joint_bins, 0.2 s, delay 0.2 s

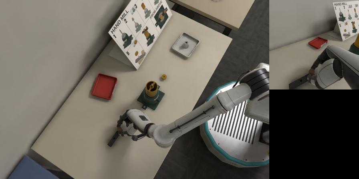R joints -45 53 71 -77 54 143, 744 474 831, 48 39 -78, 56 -82 -7, 9, tips 24 43 177, 24 84 179, 9 64 89, -14 61 80, -31 59 72. Torso joints 463. Camera 540 695 2119, 16 -32 -94, -93 -36 -3

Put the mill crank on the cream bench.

128 128 128 128 128 128 31 127 124 128 126 134 127 128 126 131 128 127 130 128 127 131 128
